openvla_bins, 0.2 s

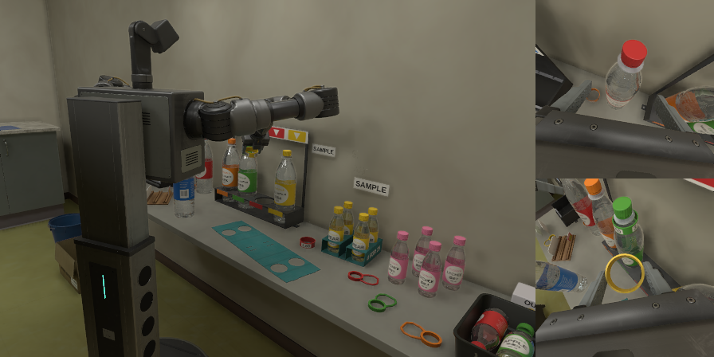R -73 -124 1587, -23 47 85, 96 -4 28, 63. L -388 -193 1894, 39 49 78, 83 18 -53, 110. Base. Camera 629, 4 -96 -27

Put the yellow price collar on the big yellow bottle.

162 113 119 117 121 121 139 127 128 128 128 128 128 255 128 128 128
